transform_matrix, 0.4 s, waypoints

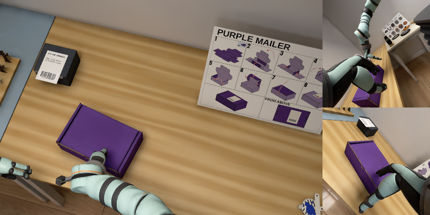R 460 -56 118, -15 0 -99, 97 20 -15, 81, tips 13 -11 103, 17 88 105, 4 90 105. L 351 129 168, 5 -36 -93, -37 86 -36, 34, tips 13 -16 104, 18 -63 105, 4 -63 105. Base. Camera 236 -365 1346, 36 16 -92, 38 -92 -1
right matrix: -0.194 0.969 -0.152 0.460 0.981 0.196 -0.001 -0.056 0.029 -0.149 -0.988 0.118; gripper: 0.081; thumb: 0.013 -0.011 0.103; index: 0.017 0.088 0.105; middle: 0.004 0.090 0.105
left matrix: -0.929 -0.366 0.048 0.351 -0.357 0.860 -0.364 0.129 0.092 -0.356 -0.930 0.168; gripper: 0.034; thumb: 0.013 -0.016 0.104; index: 0.018 -0.063 0.105; middle: 0.004 -0.063 0.105
base: 0.000 0.000 0.000

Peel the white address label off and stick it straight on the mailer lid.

right matrix: -0.194 0.969 -0.151 0.460 0.981 0.196 -0.001 -0.056 0.029 -0.149 -0.988 0.118; middle: 0.004 0.089 0.105
left matrix: -0.711 -0.635 0.303 0.475 -0.676 0.495 -0.546 0.112 0.197 -0.593 -0.781 0.156; index: 0.018 -0.062 0.105
